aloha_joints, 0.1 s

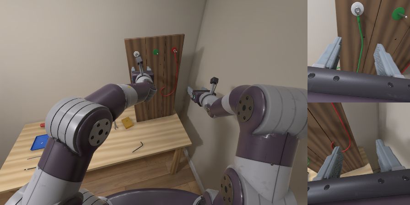R joints 11 6 21 116 -25 -35 -161, 573 -237 468, 94 6 -33, 4 -100 -6, 66. L joints -26 -1 42 79 -114 38 -57, 618 57 564, 97 16 -17, 15 -99 -6, 65. Torso joints 789. Base. Camera 23 -2 909, 72 -1 -70, -1 -100 0
[-0.455, -0.021, 0.739, 1.374, -1.989, 0.671, -1.000, 0.70, 0.197, 0.099, 0.363, 2.030, -0.429, -0.617, -2.812, 0.70, 0.789, 0.000, 0.000, 0.000]

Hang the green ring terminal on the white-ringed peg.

[-0.475, -0.069, 0.760, 1.445, -1.975, 0.659, -1.013, 0.69, 0.196, 0.101, 0.364, 2.027, -0.426, -0.616, -2.814, 0.70, 0.789, 0.000, 0.000, 0.000]
